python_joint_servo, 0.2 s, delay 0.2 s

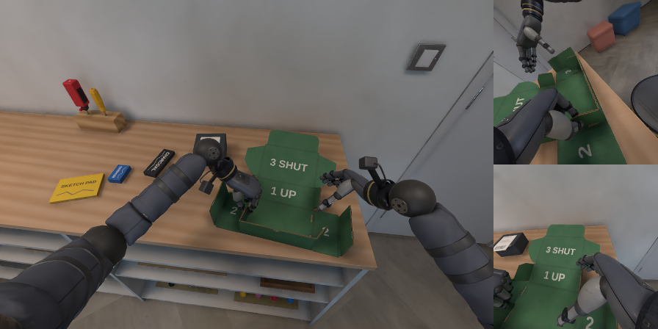R joints 26 39 -31 111 46 -61 64, 550 -125 127, 2 66 -75, 98 -14 -10, 96, tips 15 -12 123, 21 106 124, 4 106 126, -13 107 121, -28 104 102. L joints 38 24 -38 87 73 -85 -49, 503 83 47, -10 -1 -99, -5 100 0, 0, tips 16 -40 124, 17 -51 125, 7 -45 63, -10 -43 56, -22 -42 51. Torso joints 757. Base. Camera 130 15 621, 70 13 -71, 18 -98 0
right.servo_j([0.462, 0.686, -0.535, 1.943, 0.809, -1.066, 1.119])
right.gripper.move(0.096)
right.move_thumb(0.015, -0.012, 0.123)
right.move_index(0.021, 0.106, 0.124)
right.move_middle(0.004, 0.106, 0.126)
right.move_ring(-0.013, 0.107, 0.121)
right.move_little(-0.028, 0.104, 0.102)
left.servo_j([0.667, 0.415, -0.657, 1.511, 1.274, -1.488, -0.847])
left.gripper.move(0.000)
left.move_thumb(0.016, -0.040, 0.124)
left.move_index(0.017, -0.051, 0.125)
left.move_middle(0.007, -0.045, 0.063)
left.move_ring(-0.010, -0.043, 0.056)
left.move_little(-0.022, -0.042, 0.051)
torso.move(0.757)
base.move(0.000, 0.000, 0.000)

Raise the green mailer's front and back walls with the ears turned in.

right.servo_j([0.544, 0.631, -0.562, 1.791, 0.848, -1.128, 1.103])
right.move_index(0.022, 0.106, 0.124)
right.move_little(-0.028, 0.104, 0.103)
left.servo_j([0.661, 0.415, -0.660, 1.506, 1.268, -1.481, -0.855])
left.move_thumb(0.024, -0.062, 0.114)
left.move_index(0.020, -0.032, 0.116)
left.move_ring(-0.011, -0.043, 0.055)
